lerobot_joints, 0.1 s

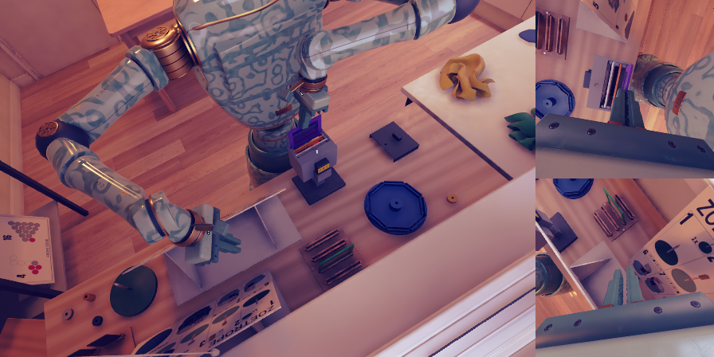R joints 105 67 -101 99 -95 77 -60, 516 -314 989, 17 38 -91, 91 -41 0, 8. L joints 105 20 -96 132 -117 83 0, 296 -5 984, 0 -24 -97, -100 -2 0, 3. Torso joints 311. Base. Camera 777 -241 1609, -52 10 -85, 45 88 -17
{"right_j1.pos": 104.9, "right_j2.pos": 67.0, "right_j3.pos": -100.6, "right_j4.pos": 99.0, "right_j5.pos": -95.1, "right_j6.pos": 76.9, "right_j7.pos": -59.6, "right_grip.pos": 7, "left_j1.pos": 104.6, "left_j2.pos": 20.0, "left_j3.pos": -96.1, "left_j4.pos": 131.8, "left_j5.pos": -117.5, "left_j6.pos": 83.4, "left_j7.pos": -0.5, "left_grip.pos": 2, "t1.pos": 310.6, "forward.pos": 0.0, "left.pos": 0.0, "turn_left.pos": 0.0}

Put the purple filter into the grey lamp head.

{"right_j1.pos": 104.9, "right_j2.pos": 67.0, "right_j3.pos": -100.6, "right_j4.pos": 99.0, "right_j5.pos": -95.1, "right_j6.pos": 76.9, "right_j7.pos": -59.6, "right_grip.pos": 8, "left_j1.pos": 101.8, "left_j2.pos": 19.5, "left_j3.pos": -99.5, "left_j4.pos": 131.5, "left_j5.pos": -121.9, "left_j6.pos": 81.5, "left_j7.pos": 1.0, "left_grip.pos": 0, "t1.pos": 310.5, "forward.pos": 0.1, "left.pos": 0.0, "turn_left.pos": 0.0}
